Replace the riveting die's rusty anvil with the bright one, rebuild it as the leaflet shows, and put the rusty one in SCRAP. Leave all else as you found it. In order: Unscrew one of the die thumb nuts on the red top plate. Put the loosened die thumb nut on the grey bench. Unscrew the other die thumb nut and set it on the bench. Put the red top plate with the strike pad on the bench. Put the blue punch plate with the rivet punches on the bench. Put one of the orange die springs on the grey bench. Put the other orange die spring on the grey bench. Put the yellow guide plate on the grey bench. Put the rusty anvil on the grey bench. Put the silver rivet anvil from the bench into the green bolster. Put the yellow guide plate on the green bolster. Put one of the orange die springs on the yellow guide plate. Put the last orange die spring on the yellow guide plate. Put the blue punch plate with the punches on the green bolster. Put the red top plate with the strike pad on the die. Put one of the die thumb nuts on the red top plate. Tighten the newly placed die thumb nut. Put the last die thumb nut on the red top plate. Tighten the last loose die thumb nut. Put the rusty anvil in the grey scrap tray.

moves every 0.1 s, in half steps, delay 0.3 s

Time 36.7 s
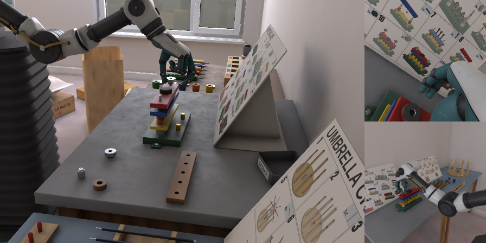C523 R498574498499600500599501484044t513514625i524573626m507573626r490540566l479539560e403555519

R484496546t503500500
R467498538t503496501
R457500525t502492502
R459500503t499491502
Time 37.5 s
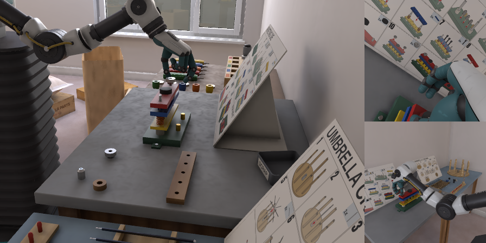C523 R497574505500600500599500484036t517521625i524573626m507573626r490540566l479539560e402558524

hold
Rt499503500
R492496504t499503499
R483494505
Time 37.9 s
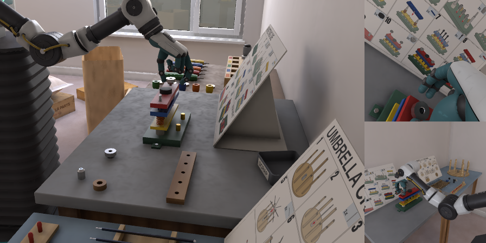C523 R495574502500600500599500484040t515518625i524573626m507573626r490540566l479539560e401558521

R481494505i500494500m500494500
Rt500499500
Ri500494500m500494500
Ri500494500m500494500
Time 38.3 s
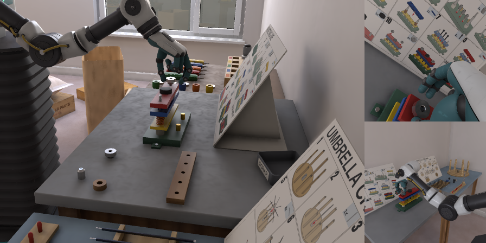C523 R494573502500600500599500484037t515521624i524573626m507573626r490540566l479539560e400560521

Rt501504500i500498499m500498499
Rt501509499i499497499m500496498r500500498l500501498
Rt501514497i499495498m499495497r500500497l501500497
Rm499494497r500500497l501501497
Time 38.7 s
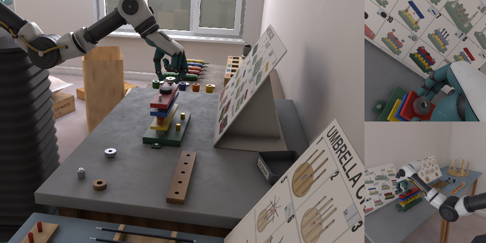C523 R493573502500600500599500484030t514520624i524566626m507566626r490540566l479539560e399560521

Rt501510498i499493499m500492498r500500497l501501497
Rr500500497
Rt500509498i499493498m500492498r500500497l500500498
Rr500500497l500500498
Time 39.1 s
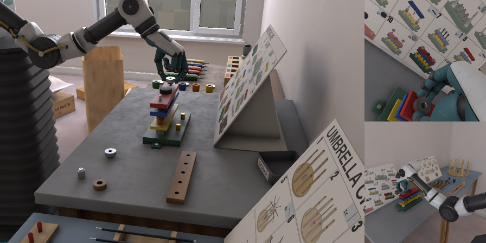C523 R493573503500600500599500484021t516529623i523564625m506565625r490540563l479539557e399560521

Rl500500498
Rr500501497l500501498
hold
R496484502
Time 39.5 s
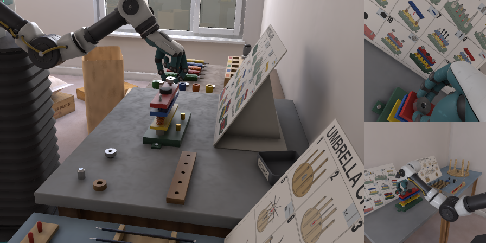C523 R493573502500600500599500484020t516529623i523563625m506565625r490540560l479540554e399560521

R496464502r499501499l500501499
R488452490
R468458469
R448472446r500502499
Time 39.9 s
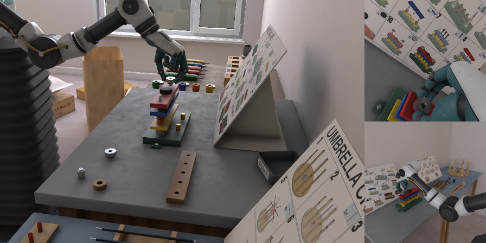C523 R493573503500600500599500484020t515529623i523563625m506565625r490541557l479541552e400560521

R435484430
R430492424
R427502424
R431518429
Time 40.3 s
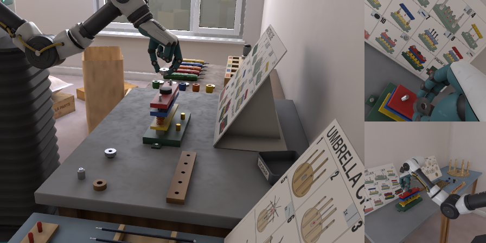C523 R487565496500600500599500484020t515528624i523562625m506564625r490542556l478542551e398560515

R437540437
R449562449
R463580463
R475592477
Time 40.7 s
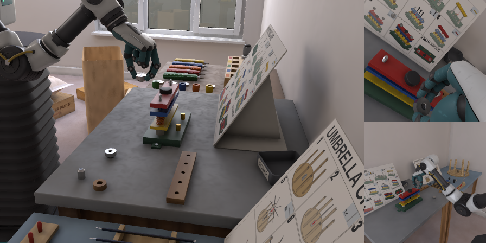C523 R472567480500600500599500484020t515528624i523562625m506564625r490543556l478542551e385565496

R484600488
R492592494
R497574500i500496499
R498554503
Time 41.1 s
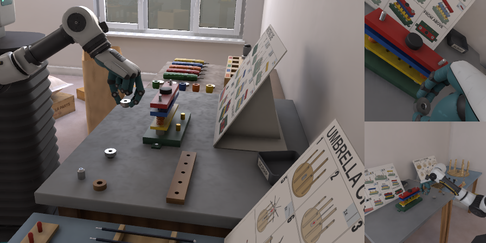C523 R464583472500600500599500484020t515528624i523562625m506564625r490543556l478542551e369569485

R498534503
R497514500t500512497i499494499m500492497
R499502502
hold
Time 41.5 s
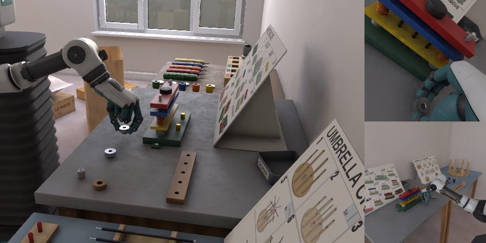C523 R463600471499600500599501484020t515528624i524562625m506564625r490543556l478542551e364574488

hold
Rt500506499i499497499m500496499
Rt500501500i500501500m499500500
Rt500498500i500502500m500502500
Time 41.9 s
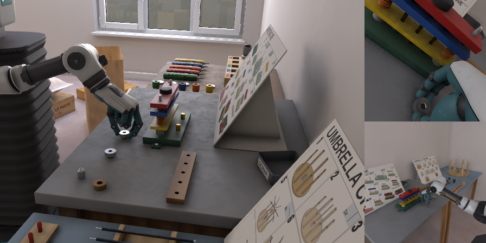C523 R463603471500600500599500484019t515528624i524562625m506564625r490543556l478542551e363574488

Rt500496500i500504500m500504500
Rt500493500i500510500m501508500r500499502l500499501
Rr500496503l500500503
Rt500498501i500505500r500499505l500499504
Rm500501500r500499503
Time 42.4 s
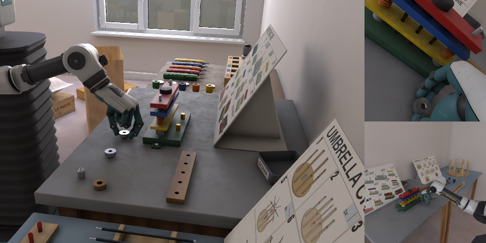C523 R463603471500600500599500484027t515524624i524565625m506567626r490543556l478542551e363574488

R498482503t500501500r500501505l501498505
R499456502l501498503
R502426501r500501503l501499503
R502404501r500500502
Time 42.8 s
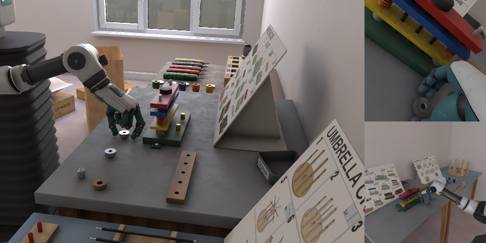C523 R463603471500600500599500484037t515521625i524572625m507573626r490541560l478541555e363574488

R505394507l500500501
R514394511r500499501
R528400520t500492500i500508500m500508500r500499501
R544410528
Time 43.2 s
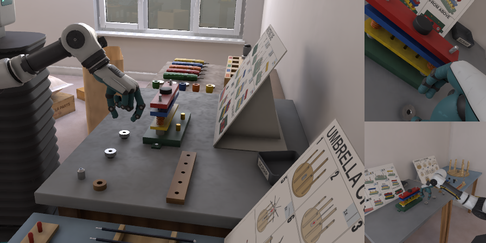C523 R464587471500600500599500484036t515521624i524572625m507573626r490541565l479539559e366571485

R561434536
R576462546
R581492549
R581516549
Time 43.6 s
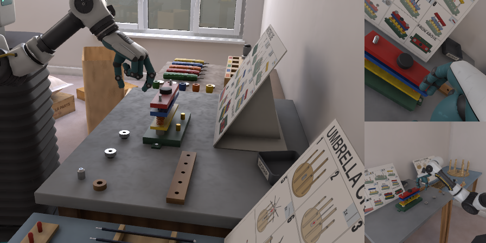C523 R469570474500600500599500484048t515516624i524578625m507579626r490540566l479539559e380565489

R558534536
R526546518
R505546504
R496538499
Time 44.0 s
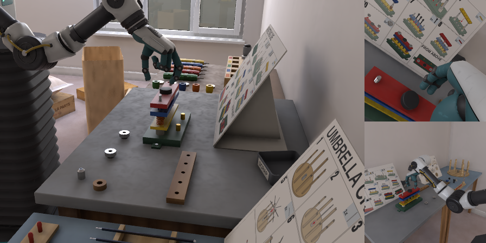C523 R488568484499600501599501484052t515513624i524580625m507581626r490540566l479539559e397558505

R496524502
hold
hold
hold
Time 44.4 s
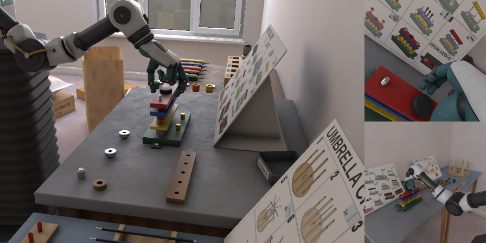C523 R490577485499600500599501484052t515513624i524580625m507581626r490540566l479539559e396560508

Rt500513500i500488500m500487499
hold
Rt500501500i500499500m500499500
Rt501508498i499498499m499498498r500500499l500500499
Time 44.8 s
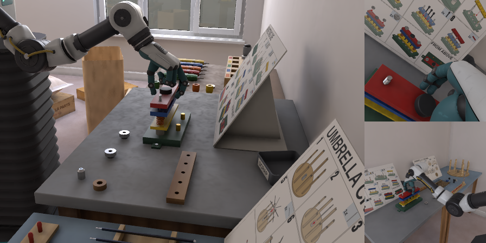C523 R490578485500600500599500484051t515514624i524580625m507580626r490540566l479539559e396561508

Rt502521495i498492498m499492497r500500497l501500498
Rt503531491i498485496m499485495l501500497
Rr500500497
Rt502530491i499483496m500484495r500500497l501500497
Rr500500497
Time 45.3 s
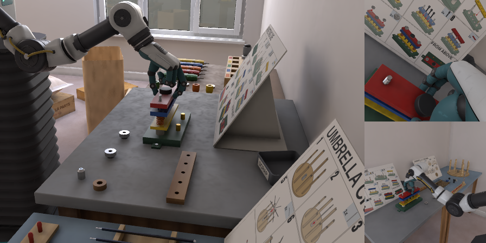C523 R490578485500600500599500484039t515520624i524575625m506575625r490540565l479539558e396561508

Rr500500497l500501498
Ri498484497r500500497l500500498
R499492502
R499484502r500501498l500501498
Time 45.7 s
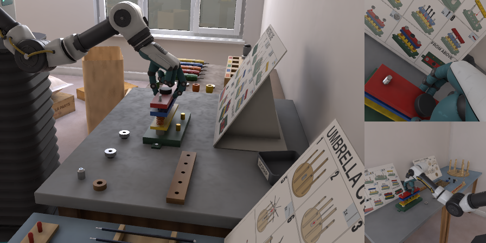C523 R490578485500600500599500484038t515521624i524574625m507574625r490540561l479539555e396561508

R499472502
R499458502
R498446503t503531490r499501499l500501499
R496442502
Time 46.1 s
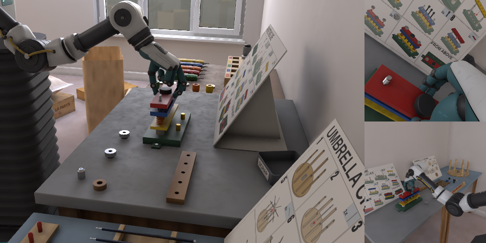C523 R490578485499600500599501484038t515521624i524574626m507574625r491541558l479540552e396561508

R483438515
R457444538r500502499l500501500
R433460562
R419484573
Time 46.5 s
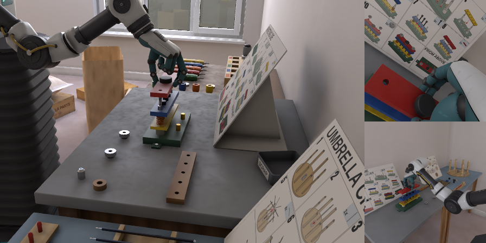C523 R490569485500600500599500484038t515521624i524574626m507574625r490541557l478541551e398558508

R420512572
R430548562
R448576546
R464596533
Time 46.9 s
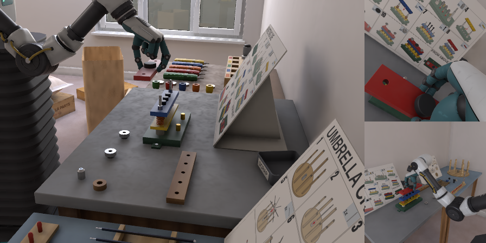C523 R476564498501600500599499484038t515521624i524574626m507574625r490543556l478542551e394565512

R479602519
R487606513
R492592507
R495568503
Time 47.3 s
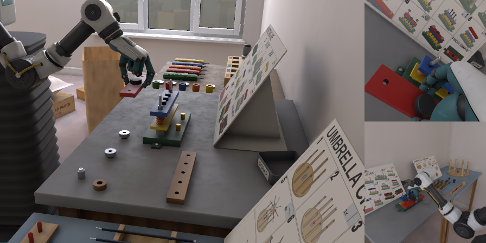C523 R467581506500600500599500484038t515521624i524574626m507574625r490543556l478542551e381577520

R498542503
R498522503
R498510503
hold
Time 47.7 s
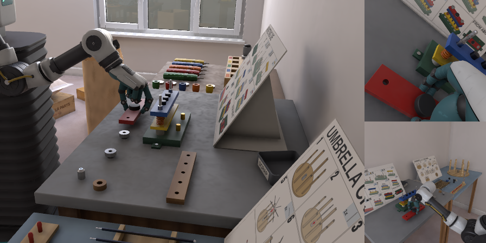C523 R466600507499600500599501484038t515521624i524574626m507574625r490543556l478542551e370583522

hold
R499498502t502523494i499488497m499488497
Rt500508499i500496499m500496499
Rt500499500i500501500m500501500
Rt500497500i500503500m500503500
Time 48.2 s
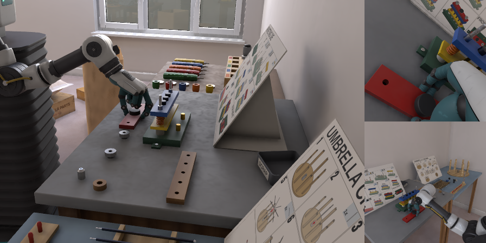C523 R466603507500600500599500484038t515521624i524574626m507574625r490543556l478542551e369584523

Rt500496500i500505500m500505500
Rt500493500i500507500m500507500r500498503l501498503
Rt500495500i500504500m500503500r500497504l500499503
Rt500498500i500501500r500498507l500499504
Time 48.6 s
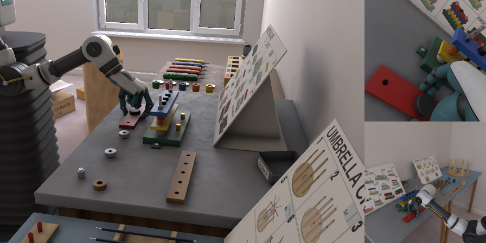C523 R466603507500600500599500484044t515518624i524576626m507576625r490543556l478542551e369584523

R497490500l500499502
R499458502r500499503l500500502
R499422502r500500502l500500502
R502400501r500500502
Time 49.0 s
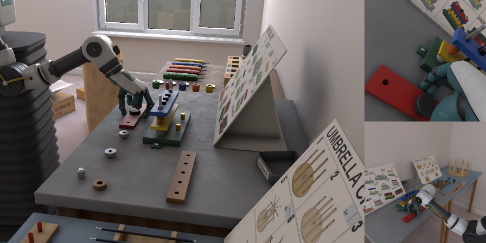C523 R466603507500600500599500484053t515513624i524581626m507581625r490540561l478541554e369584523

R504396498l500500502
R510394490r500500501
R519400482r500500501
R536410467l501499502
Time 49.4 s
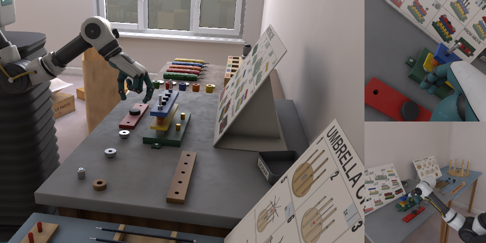C523 R466588507500600500599500484053t515513624i524581626m507581625r490540565l478540557e374581522

R551430456
R563458443l501499501
R571482437
R570508438
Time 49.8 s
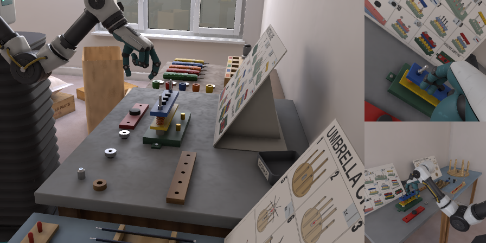C523 R472569501500600500599500484053t515513624i524581626m507581625r490540566l478540559e387572517

R562530445
R538558469
R513576490
R498574503
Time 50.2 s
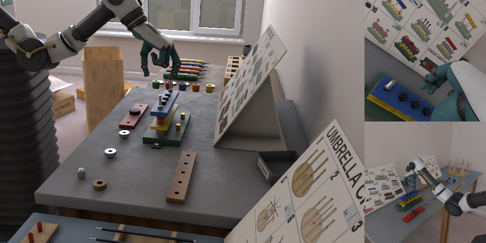C523 R485566490499600500599501484053t515513624i524581626m507581625r490540566l479539560e397560509

R495554503
R496526502
R499508502
hold
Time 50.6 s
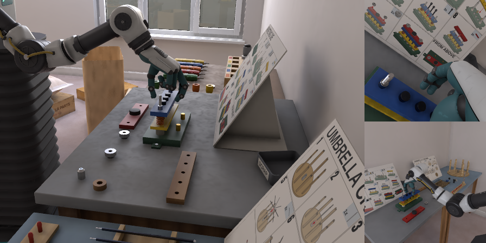C523 R490582485499600500599501484053t515513624i524581626m507581625r490540566l479539560e395562508

Rt500506500i500494500m500494500
Rt500512500i500488500m500488500
Rt500512500i500488500m500488500
Rt501503499i500499499m500499499
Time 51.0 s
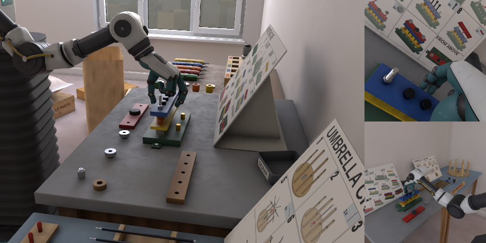C523 R490585485500600500599500484052t515513624i524580626m507580625r490540566l479539560e394563509

Rt501514497i499495498m499495497r500501498l500500498
Rt502526493i498489497m499489495r500500497
Rt503530491i498486497m499486495r500500497l501500497
Rt503531491i498483496m500484495r500500497
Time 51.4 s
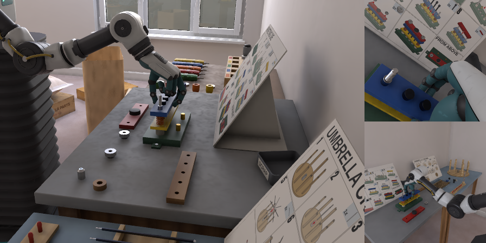C523 R490584485500600500599500484041t515518625i524574626m507574626r490540566l479539560e394563509

Rr500500497l501501497
Rr500500497
Rm499484495r500500497l500500498
Rr500500497l500500498
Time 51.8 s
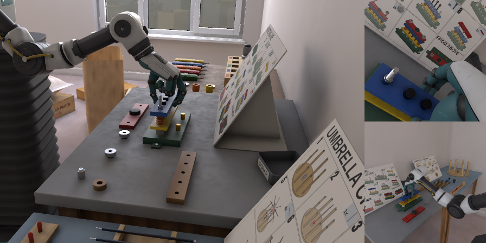C523 R490585485500600500599500484038t515521624i523574625m507574625r490540562l479539556e394563509

R498486503
R498478503r500501498l500501498
R499462502
R499446502
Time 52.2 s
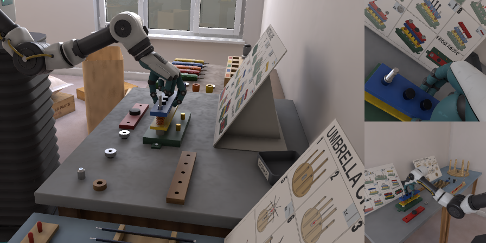C523 R490585485499600500599501484038t515520624i523573625m506573625r490540559l479540553e394563509

R499438502t503531490r499501499l500501499
R498434503
R496434502
R494436498r500502499
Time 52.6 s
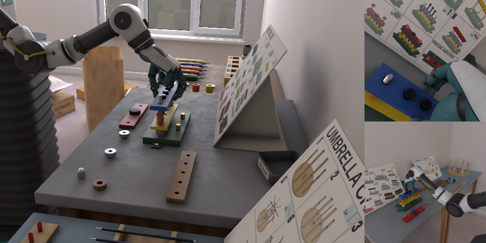C523 R490578485499600500599501484038t515520624i523573625m506573625r491541557l479541552e395562508

R473446476
R447454450
R427472431
R422484425
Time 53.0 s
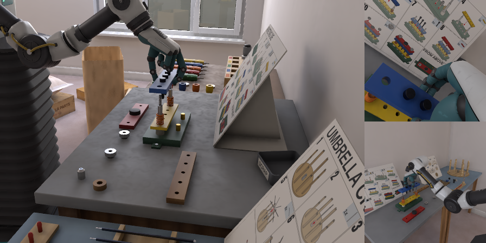C523 R489567485500600500599500484038t515520624i523573625m506573625r490543556l478542551e398557508

R420502424
R424520429
R434548442
R448570456
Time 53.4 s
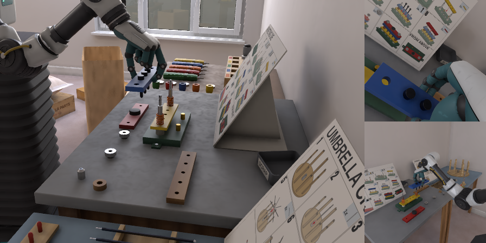C523 R477563472500600500599500484038t515520624i523573625m506573625r490543556l478542551e389559492

R466590473
R481594485
R493582497
R497562500
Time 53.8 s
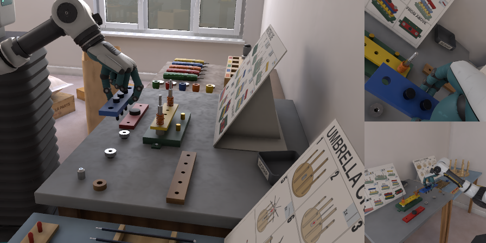C523 R463576458500600500599500484038t515520624i523573625m506573625r490543556l478542551e368560474

R496538502
R496524502
R496518502t501531491i499484497
R498518503
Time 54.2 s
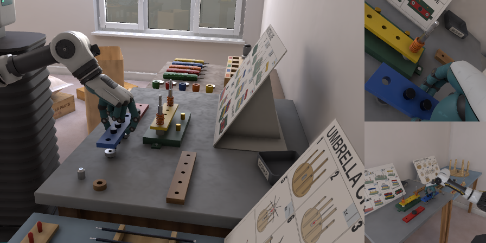C523 R461594457499600500599501484038t515520624i523573625m506573625r490543556l478542551e361565476

R499510502
hold
hold
hold
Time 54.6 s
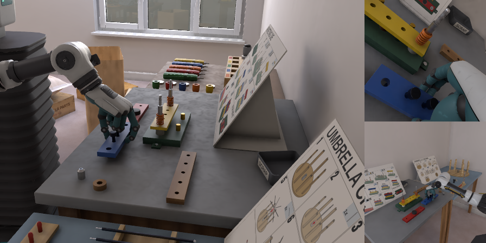C523 R461600457500600500599501484038t513520624i524573626m506574625r490543556l478542551e360567477

R498496503t502516497i499492499m500492498
Rt500499500i500499500m500499500
Rt500498500i500502500m500502500
Rt500496500i500504500m500504500
Rt501492499i500508499m500508499r500499502l500499501
Rt501494500i500506500r500497503l501497503
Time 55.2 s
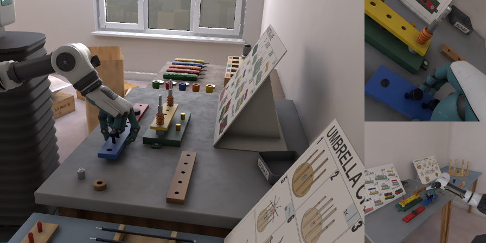C523 R461600457500600500599500484041t513518625i524574626m507574626r490543556l478542551e361568478

Rt501498500i500503500m500502500r500499505l500498505
Rt501501500r500499503l500499503
R499484502i500499500r500500502l500500502
R499462502r500500502l501500502
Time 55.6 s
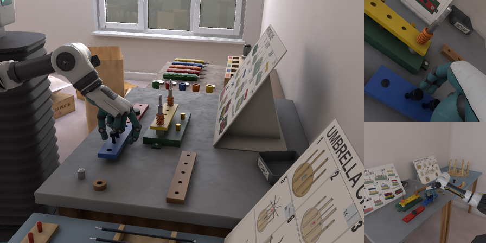C523 R461600457500600500599500484055t514511624i524581626m507582625r490541558l479539553e361568478

R499438502r500500502
R497424500r500500502
R502410507r500500502l500500502
R508400516r500500502
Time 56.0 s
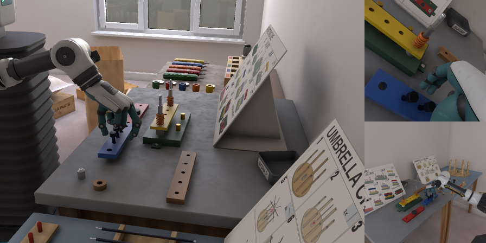C523 R461595457500600500599500484053t515513624i524581626m507581625r490541562l479539557e361567477

R519404533t500511500i500490500m500495500r500499503l500500502
R534416553r500499502
R545438572t500504500i500494500m500495500
R553456584t500503500i500498500m500495500
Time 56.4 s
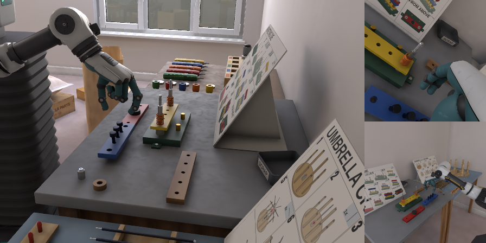C523 R462577459500600500599500484052t515513624i524580626m507580625r490541565l479539559e365562474

R557476589t500498500i500499500m500498500
R558488590t501504499i500496499m500498499r500500499l500500499
R557494589t500502500i500499500m500497500r499500500l501500500
R557498592t500503500i500498500m500498500r500500499
